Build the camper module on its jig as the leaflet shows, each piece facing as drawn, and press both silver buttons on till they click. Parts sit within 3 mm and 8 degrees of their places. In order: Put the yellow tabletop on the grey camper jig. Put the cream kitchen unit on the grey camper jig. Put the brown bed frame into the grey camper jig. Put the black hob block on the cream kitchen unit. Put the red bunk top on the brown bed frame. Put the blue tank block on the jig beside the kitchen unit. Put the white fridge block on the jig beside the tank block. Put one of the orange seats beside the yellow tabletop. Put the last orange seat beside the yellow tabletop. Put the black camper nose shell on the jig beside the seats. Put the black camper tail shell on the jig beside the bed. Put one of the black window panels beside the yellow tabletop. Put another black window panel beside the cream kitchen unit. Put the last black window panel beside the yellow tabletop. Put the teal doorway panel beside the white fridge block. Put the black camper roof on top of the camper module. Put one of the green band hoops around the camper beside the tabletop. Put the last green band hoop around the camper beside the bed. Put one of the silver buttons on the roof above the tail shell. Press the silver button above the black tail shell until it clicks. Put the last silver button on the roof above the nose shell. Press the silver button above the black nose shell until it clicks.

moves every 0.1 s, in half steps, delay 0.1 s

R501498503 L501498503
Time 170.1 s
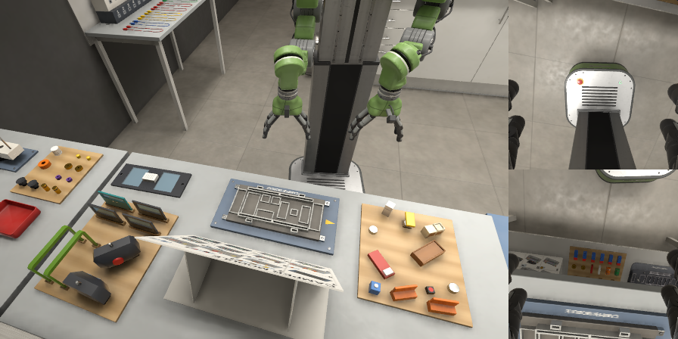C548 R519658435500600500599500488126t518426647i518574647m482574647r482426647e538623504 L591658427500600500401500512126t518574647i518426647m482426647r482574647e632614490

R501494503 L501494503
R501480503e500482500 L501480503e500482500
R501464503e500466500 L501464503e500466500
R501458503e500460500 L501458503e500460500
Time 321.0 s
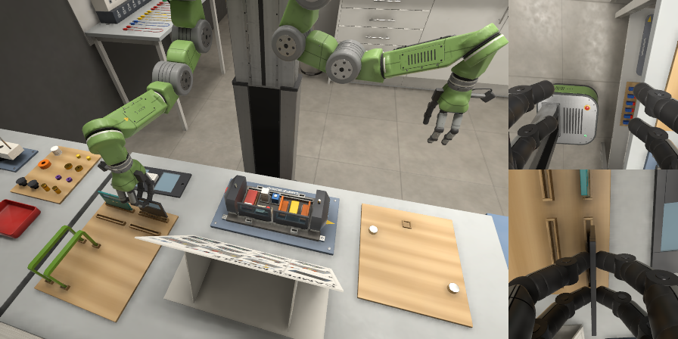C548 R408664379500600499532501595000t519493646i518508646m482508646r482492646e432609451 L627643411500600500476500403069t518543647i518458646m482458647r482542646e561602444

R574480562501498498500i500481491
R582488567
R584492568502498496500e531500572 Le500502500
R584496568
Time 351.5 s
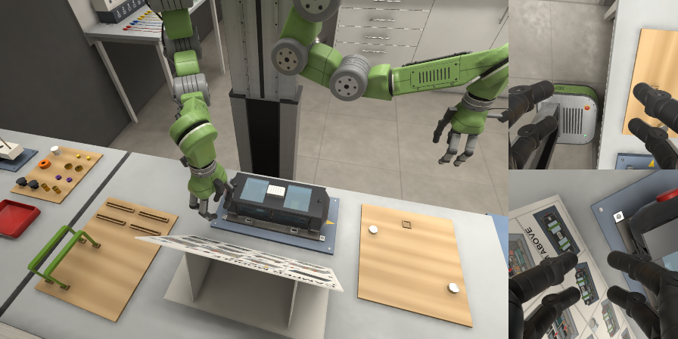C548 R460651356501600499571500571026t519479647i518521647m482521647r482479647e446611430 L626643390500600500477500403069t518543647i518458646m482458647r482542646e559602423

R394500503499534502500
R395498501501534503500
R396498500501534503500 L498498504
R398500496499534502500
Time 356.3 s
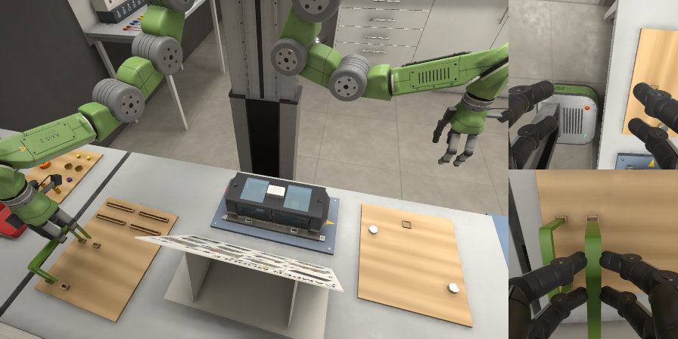C548 R366645343500600500595500468008t519488646i518513646m482512646r482488646e407597407 L626643390500600500477500403069t518543647i518458646m482458647r482542646e559602423

R568444540
R583472550
R592490554
R596500556
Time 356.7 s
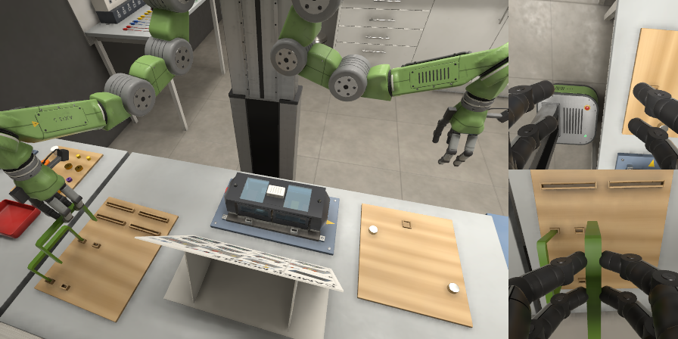C548 R380637351499600499595500468008t519488646i518513646m482512646r482488646e418601417 L626643390500600500477500403069t518543647i518458646m482458647r482542646e559602423

R594502555503498497500
R593502557
R592502554
R596502551501498498500
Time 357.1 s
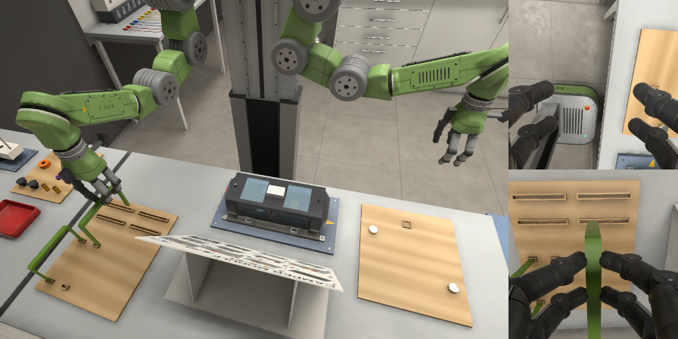C548 R401637362499600499595500469008t519488646i518513646m482512646r482488646e430603431 L626643390500600500477500403069t518543647i518458646m482458647r482542646e559602423

R596500549
R599500544
R600502540
R601502534
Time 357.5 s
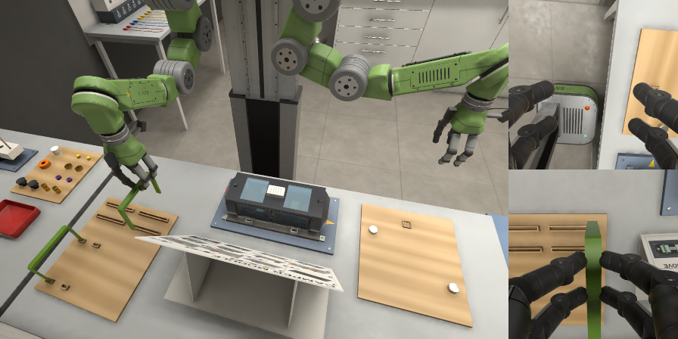C548 R422637371499600499595500469008t519488646i518513646m482512646r482488646e438604443 L626643390500600500477500403069t518543647i518458646m482458647r482542646e559602423

R602502530
R604502526e518486529 Le500502500
R605502523501498498500
R607500519501498498500
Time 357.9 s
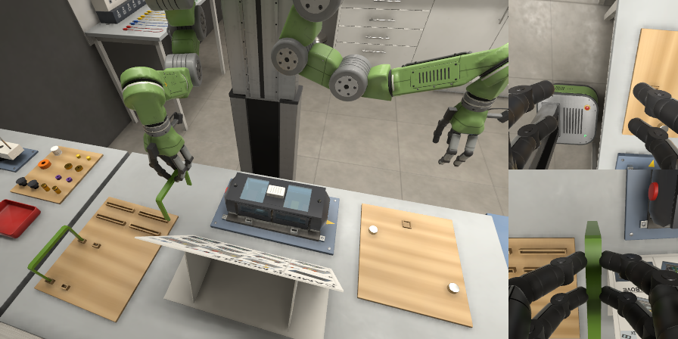C548 R444637377499600499595501470008t519488646i518513646m482512646r482488646e442602450 L626642390500600499477500403069t518543647i518458646m482458647r482542646e559602422

R606502516
R606500512
R607500508502498496500
R606500506
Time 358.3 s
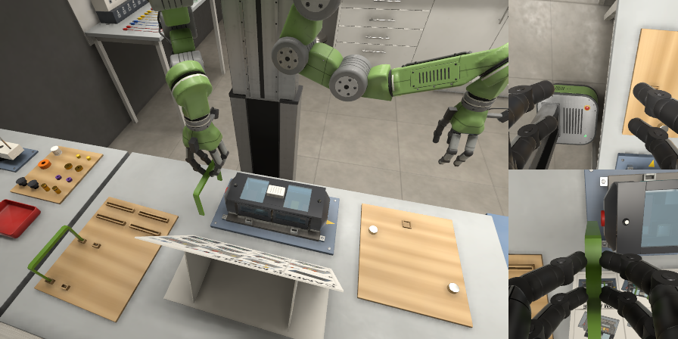C548 R468638380499600499596501470008t519488646i518513646m482512646r482488646e447603447 L626643390500600500477500403069t518543647i518458646m482458647r482542646e559602423

R607500504
R608500502
R607500499
R607498498499498497500
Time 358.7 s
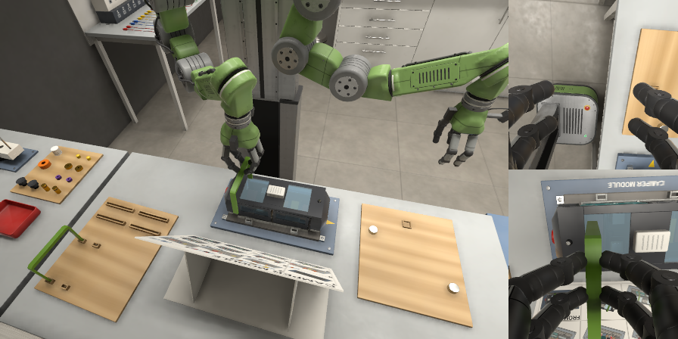C548 R491638380499600500596501471008t519488646i518513646m482512646r482488646e455603440 L626643390500600500477500403069t518543647i518458646m482458647r482542646e559602423

R606498497
R599498496
R590498497
R571498497
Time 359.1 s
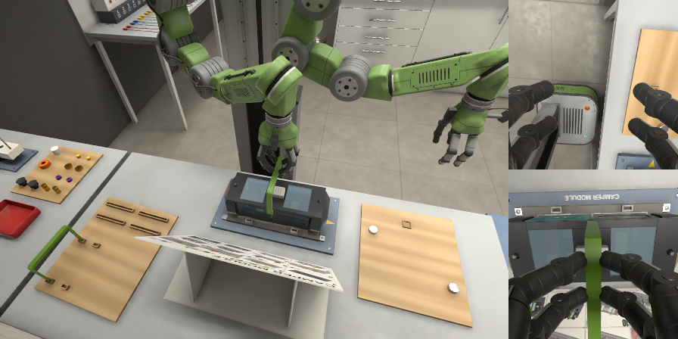C548 R513638378499600500596501472008t519488646i518513646m482512646r482488646e468603432 L626643390500600500477500403069t518543647i518458646m482458647r482542646e559602423

R551500498
R535506500
R525514502
R512530503
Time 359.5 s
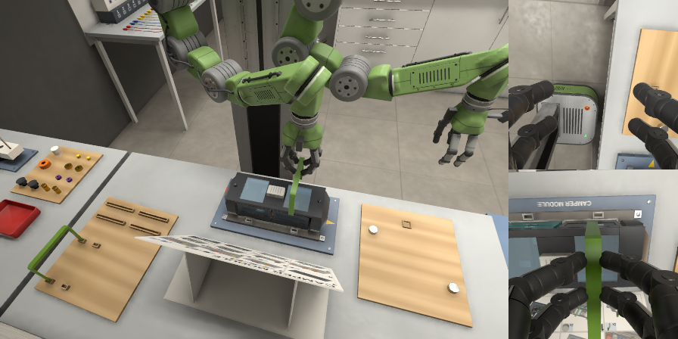C548 R524639377500600500596500472008t519488646i518513646m482512646r482488646e474604429 L626643390500600500477500403069t518543647i518458646m482458647r482542646e559602423

R504548502
R499564502
R499570502
R498556504
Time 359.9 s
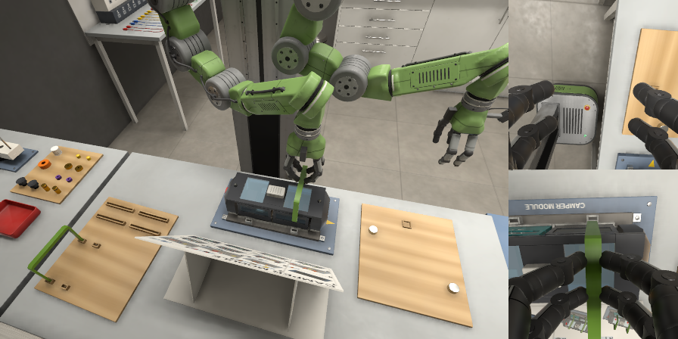C548 R525651377500600500596500472008t519488646i518513646m482512646r482488646e473613429 L626643390500600499477500403069t518543647i518458646m482458647r482542646e559602423

R497534503
R497516503
hold
hold
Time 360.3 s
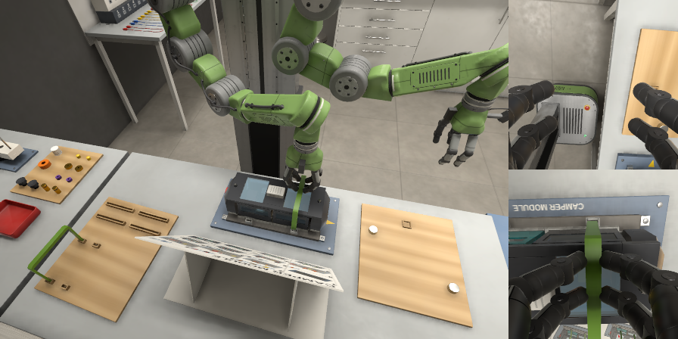C548 R525658377500600500596500472008t519488646i518513646m482512646r482488646e472615430 L626643390500600500477500403069t518543647i518458646m482458647r482542646e559602423

hold
hold
R499500502498498499500
hold
R498504504
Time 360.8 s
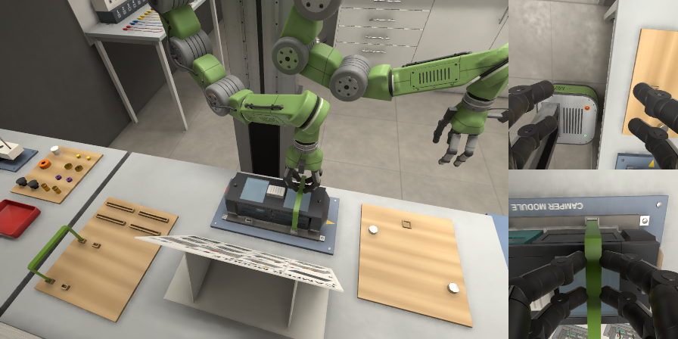C548 R525658377501600499596499473008t519488646i518513646m482512646r482488646e472616430 L626643390500600500477500403069t518543647i518458646m482458647r482542646e559602423

R498510504500498500500t500512495m500480490
R498512504
R497510501
R497508501
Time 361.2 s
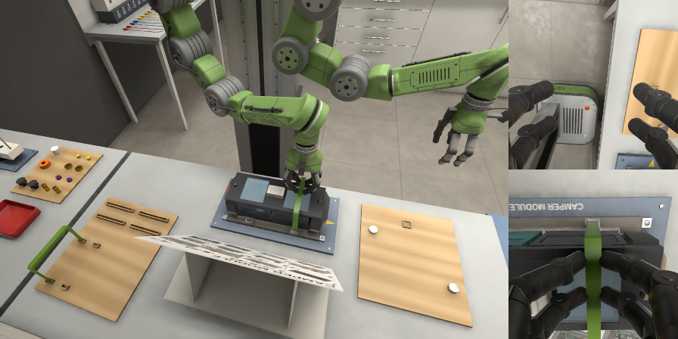C548 R525660377501600499596499474008t519488646i518513646m482512646r482488646e472617431 L626643390500600500477500403069t518543647i518458646m482458647r482542646e559602423

R499506502
R499502502
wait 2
R498500504t500506497i500490496m500490496r500510496
R498502504t499500500i500499500m500499500r500501500
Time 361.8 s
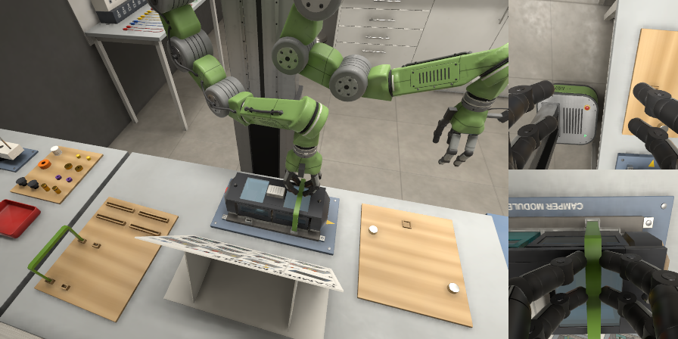C548 R525661377501600499596499474009t519488646i518513646m482512646r482488646e472617431 L626643390500600500477500403069t518543647i518458646m482458647r482542646e559602423

Rt500499500i500501500m500501500r500499500
Rt500498500i500501500m500501500r500499500
Rt500498500i500502500m500501500r500498500
R497500501t500497500i500503500m500502500r500498500
R499488502t500496500m500502499r500497499
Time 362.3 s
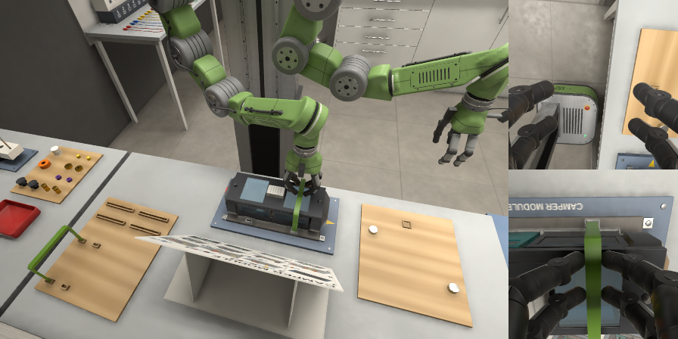C548 R525661377501600499596499474014t518486646i518515646m482515647r482485647e472617431 L626643390500600500477500403069t518543647i518458646m482458647r482542646e559602423

R495474502i500503500
R477464499t500495500i500504500m500505500r500496500
R450462494r500496500
R424474490i500503500
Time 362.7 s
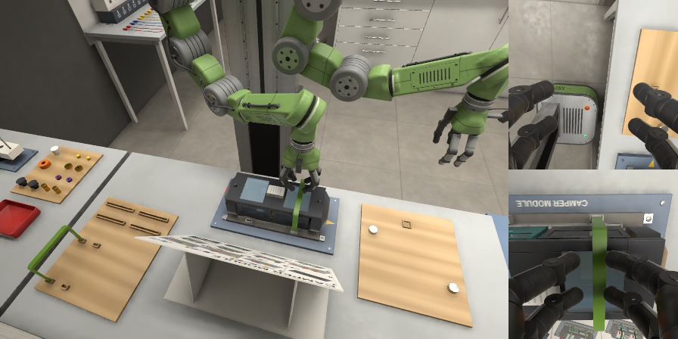C548 R520655376501600499596499474024t518480646i518519646m482519646r482481646e469616431 L626643390500600500477500403069t518543647i518458646m482458647r482542646e559602423

R402488485500502500500m500502500r500498500
R392498483
R392500483
R395500482
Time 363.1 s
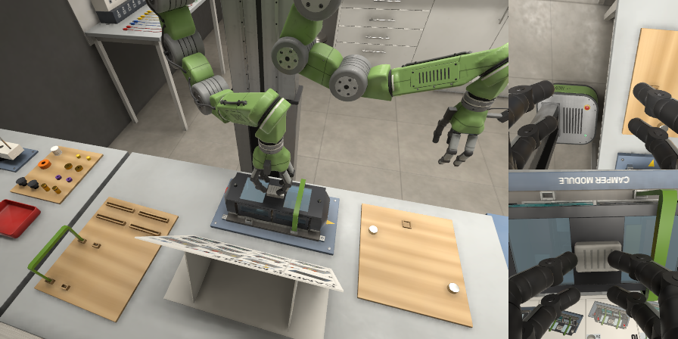C548 R499653373502600499596498473026t518479646i518521646m482521646r482479646e458617434 L626643390500600499477500403069t518543647i518458646m482458647r482542646e559602423

R395500482
R392500483501502503500
R392500483
R392500483
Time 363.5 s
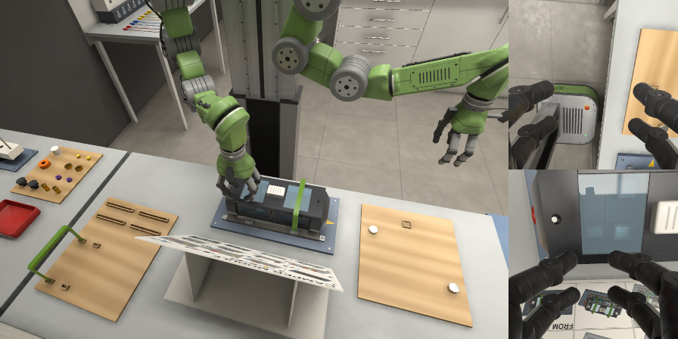C548 R476653368502600499596498472026t518479646i518521646m482521646r482479646e450617437 L626643390500600500477500403069t518543647i518458646m482458647r482542646e559602423

R392500483
R392500483
R392500483499502502500
R392500483
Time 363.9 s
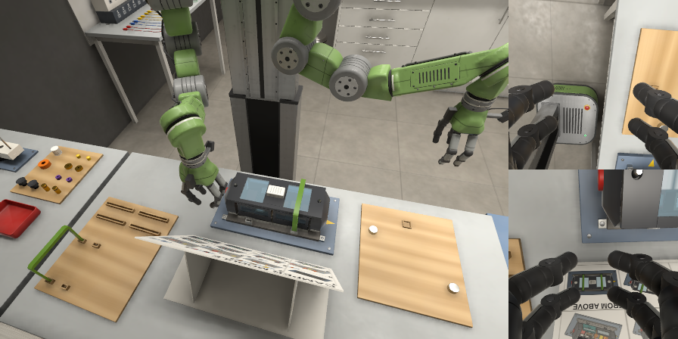C548 R453653364502600499596498472026t518479646i518521646m482521646r482479646e444616437 L626643390500600499477500403069t518543647i518458646m482458647r482542646e559602423

R394500484
R394500484
R394498484501502503500
R394498484
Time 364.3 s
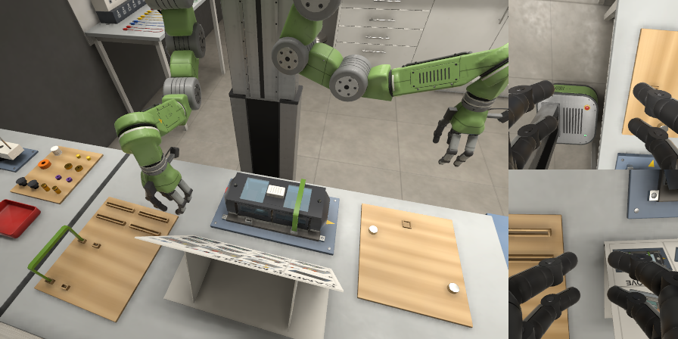C548 R427653360501600500596499471026t518479646i518521646m482521646r482479646e438614433 L626643390500600499477500403069t518543647i518458646m482458647r482542646e559602422

R392498483
R394500484
R394498484
R394498484498502504500
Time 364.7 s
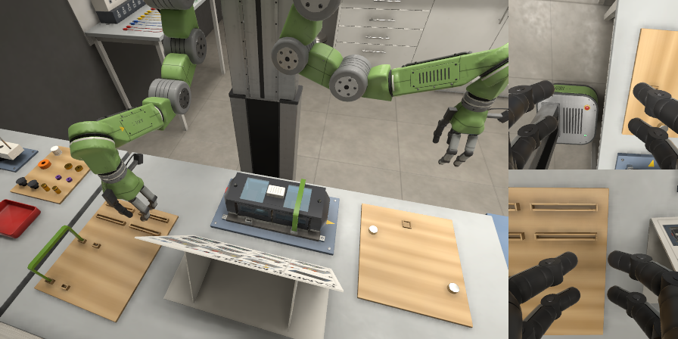C548 R404653356501600500595499470026t518479646i518521646m482521646r482479646e430611426 L626643390500600499477500403069t518543647i518458646m482458647r482542646e559602423

R394498484
R395498482
R395498482
R394498484
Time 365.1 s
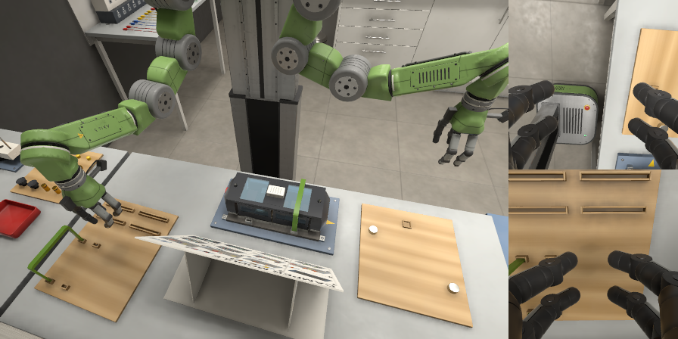C548 R384653352501600500595500470026t518479646i518521646m482521646r482479646e419607418 L626643390500600499477500403069t518543647i518458646m482458647r482542646e559602423

R394498484
R395498482499502502500
R399502483
R410512486e447446471 Le500502500
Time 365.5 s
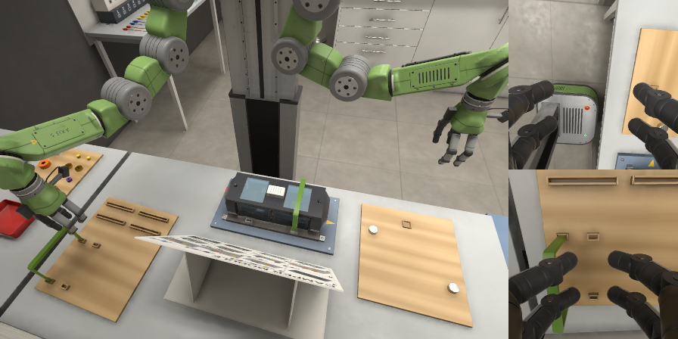C548 R359654348501600501595500469026t518479646i518521646m482521646r482479646e405599410 L625643390500600499477500403069t518543647i518458646m482458647r482542646e559602423

R429524488e455452477
R460528492497502503500e475478487
R486526498
R500514500
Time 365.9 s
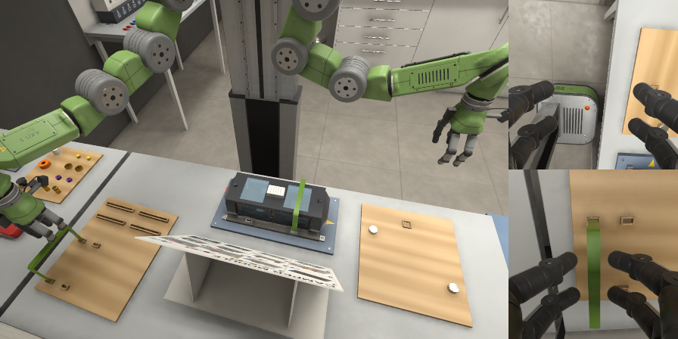C548 R351659346500600500595500468026t518479646i518521646m482521646r482479646e399592407 L625642390500600500477500403069t518543647i518458646m482458647r482542646e560603423

hold
hold
hold
R502502501
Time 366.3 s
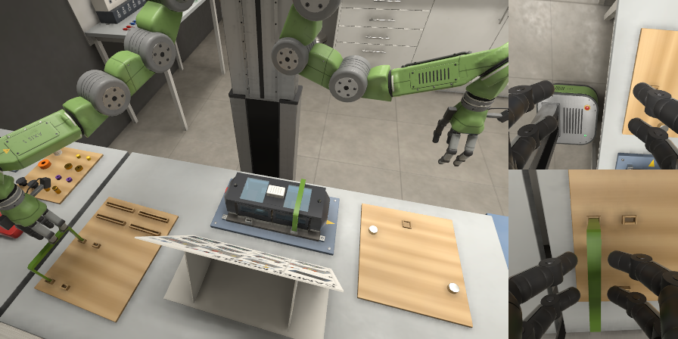C548 R352660346500600500595500468026t518479646i518521646m482521646r482479646e399593407 L626643390500600500477500403069t518543647i518458646m482458647r482542646e560603423

R501508503
R501516503
R501518503t500502500i500498500m500498500r500501500
R501516503t500504500i500496500m500495500r500504500
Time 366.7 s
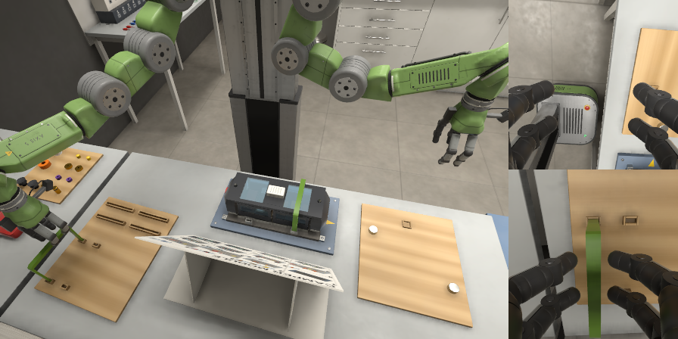C548 R352663346500600500595500468025t518479646i518521646m482521646r482479646e399594407 L625643390500600500477500403069t518543647i518458646m482458647r482542646e560603423

R501512503i500496500
Rt500504500i500496500m500495500
Rt500504500i500496500m500495500r500503500
Rt500504500i500496500m500495500r500503500
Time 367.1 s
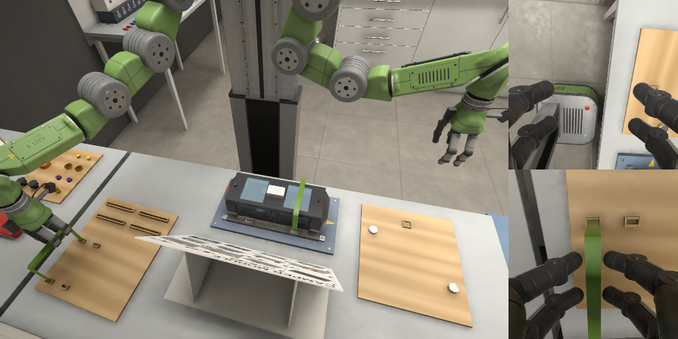C548 R352665346500600500595500468014t518485646i518515646m482514647r482484646e399594407 L626643390500600500477500403069t518543647i518458646m482458647r482542646e560603423

Rt500504500i500496500m500495500r500503500
R501498503t500499500i500495500m500499500r500503501e498514499
R501488503i500501500r500504501e498512499
R501472503t500505498i500494497m500492497r500506498e500498500 Le501504498
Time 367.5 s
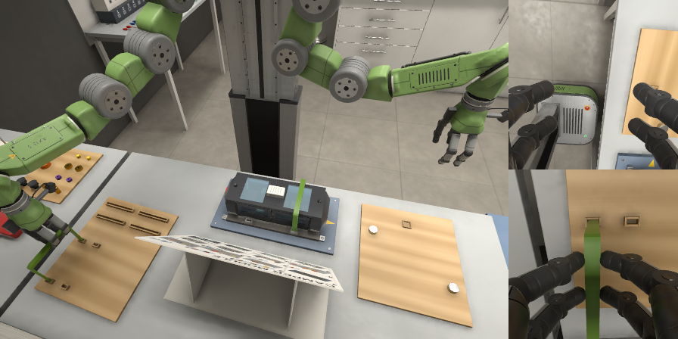C548 R352664346500600500595500468013t518485647i518513647m482513647r482485647e399596407 L625643390500600499477500403069t518543647i518458646m482458647r482542646e560604422

R499448502t500511496i500486494m500484493r500513494
R501432503t500515494i500480491m500478490r500519490
R507412505
R515402511m500480491
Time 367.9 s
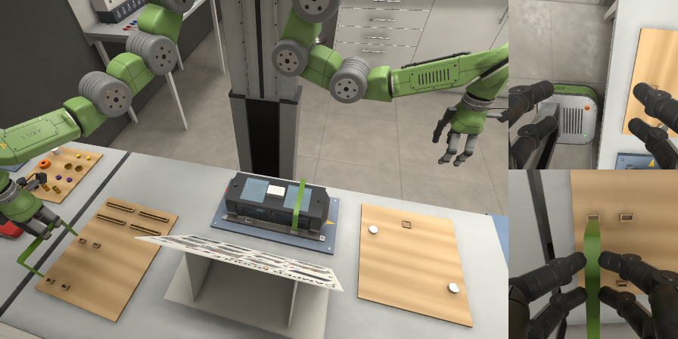C548 R353647347499600499595501468009t518488646i518512646m482511646r482487646e400593408 L625642390500600500477500403069t518543647i518458646m482458647r482542646e560604422

R541418522
R570444536
R589472546501498498500
R595490549
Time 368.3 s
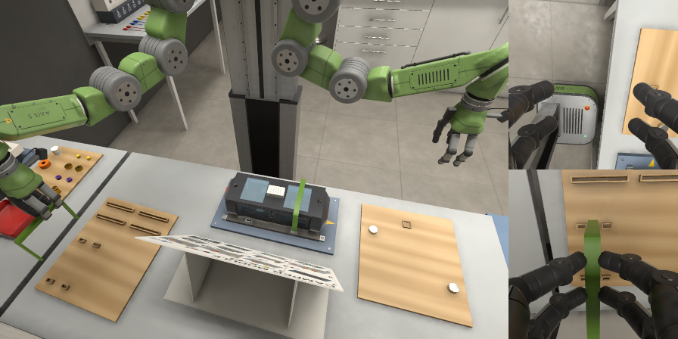C548 R368637354499600498595501469009t518488646i518512646m482511646r482487646e409595415 L626643390500600500477500403069t518543647i518458646m482458647r482542646e560604422

R598498550
R599500548
R597502547
R597502547503498497500
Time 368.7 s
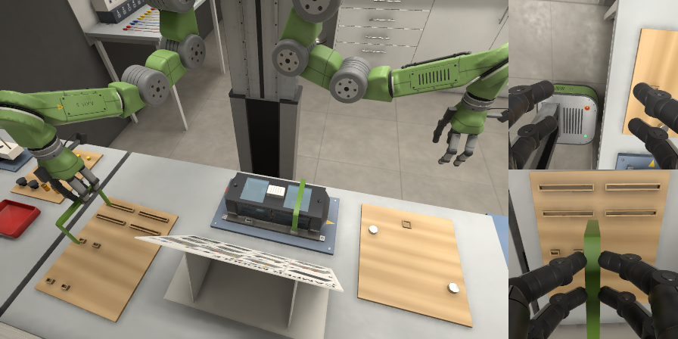C548 R386637363499600498595501469009t518488646i518512646m482511646r482487646e422601427 L626643390500600500477500403069t518543647i518458646m482458647r482542646e560604422

R601502545
R602502541
R601500538r500517492
R603500535
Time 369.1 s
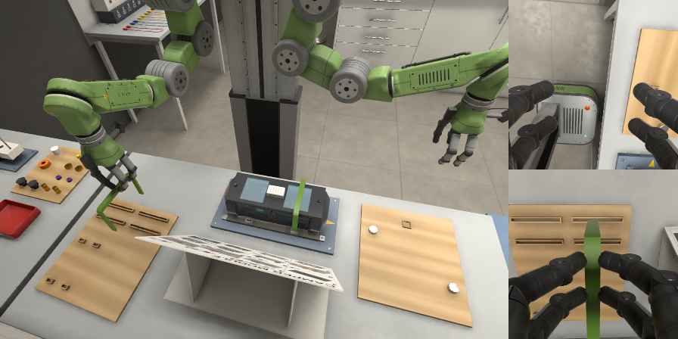C548 R408637371499600499595501470009t518488646i518512646m482511646r482487646e433603439 L626643390500600500477500403069t518543647i518458646m482458647r482542646e560604422

R604502531503498499500
R604502531
R605502529
R606502527
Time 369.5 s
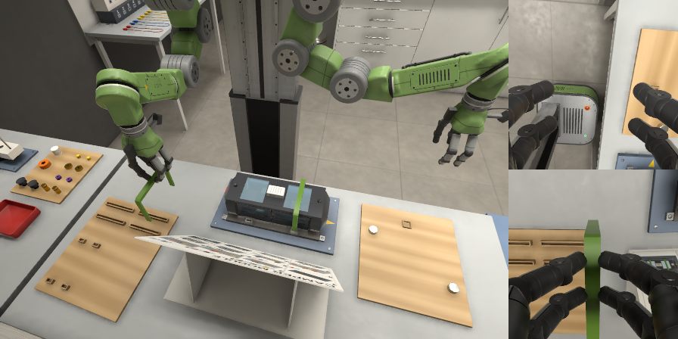C548 R431637377498600499596501471009t518488646i518512646m482511646r482487646e440603449 L626643390500600500477500403069t518543647i518458646m482458647r482542646e560604422

R607500525501498498500
R605500523
R606500521
R606500521
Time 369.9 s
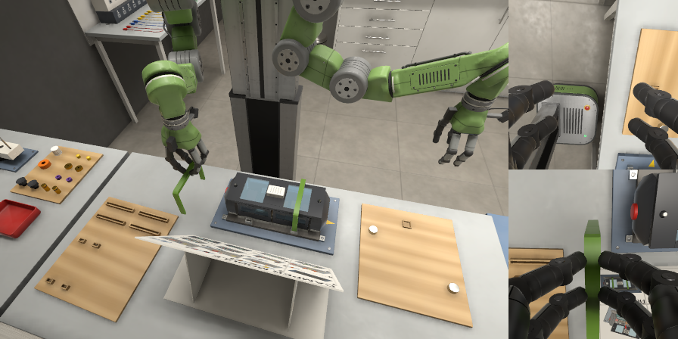C548 R457637382498600499596501472009t518488646i518512646m482511646r482487646e443603453 L626643390500600500477500403069t518543647i518458646m482458647r482542646e560604422

R605502518
R604502516502498496500
R600500516
R591500515
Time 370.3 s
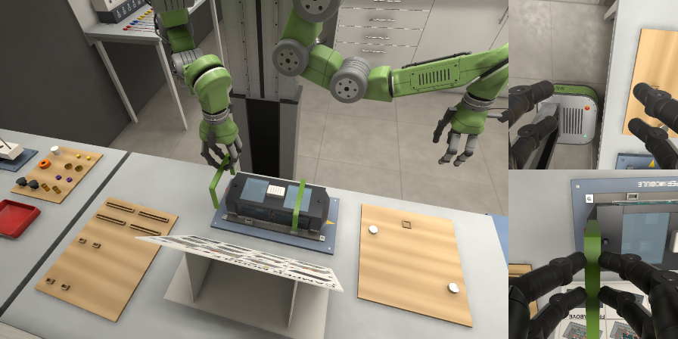C548 R479638385499600500596501472009t518488646i518512646m482511646r482487646e447603450 L626643390500600500477500403069t518543647i518458646m482458647r482542646e560604422

R573500511499500497500
R553500509
R538506507
R526514505
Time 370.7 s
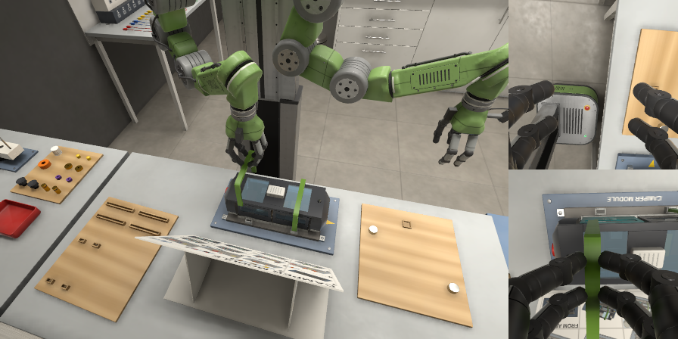C548 R490638386499600500596501472009t518488646i518512646m482511646r482487646e451604447 L626643390500600500477500403069t518543647i518458646m482458647r482542646e560604422

R514532504e503520499
R503548503e497524507
R498566504e493530510
R499570502
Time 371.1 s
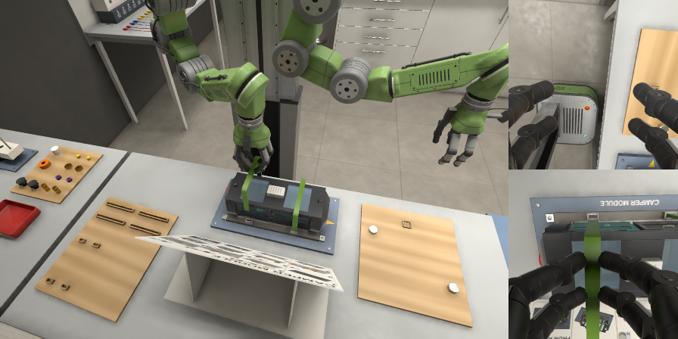C548 R492651387499600500596501472009t518488646i518512646m482511646r482487646e451609448 L626643390500600499477500403069t518543647i518458646m482458647r482542646e560604422

R499556502
R499534502
R497516501
R497506503
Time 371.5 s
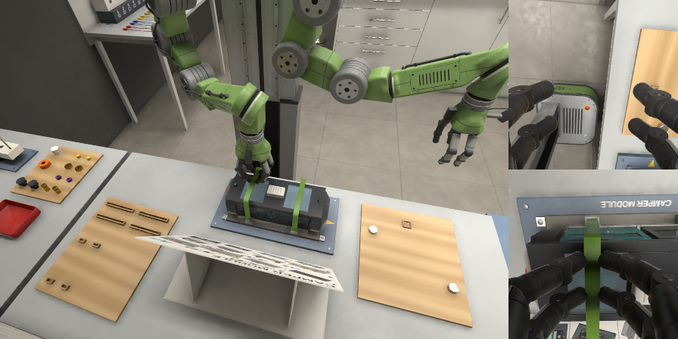C548 R492657386500600500596500472009t518488646i518512646m482511646r482487646e450614448 L626643390500600499477500403069t518543647i518458646m482458647r482542646e560604422

R498500504
hold
hold
R499500502500498500500
R499502502499496502500
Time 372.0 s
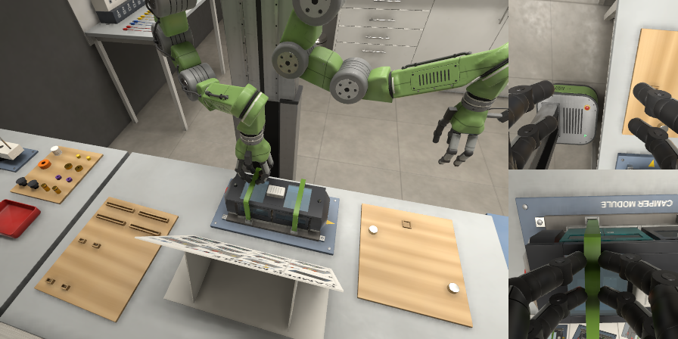C548 R492657387500600500596500473009t518488646i518512646m482511646r482487646e450614449 L626643390500600499477500403069t518543647i518458646m482458647r482542646e560604422

R498504504t500514494r500516493
R498508504
R498510504
R499510502
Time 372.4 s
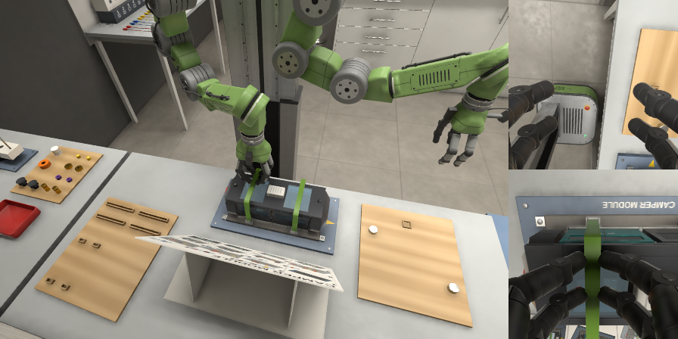C548 R492659387499600499597501474008t519488646i518512646m482511646r482487646e450615449 L626643390500600500477500403069t518543647i518458646m482458647r482542646e560604422

R499510502
R499508502
R497504501
hold
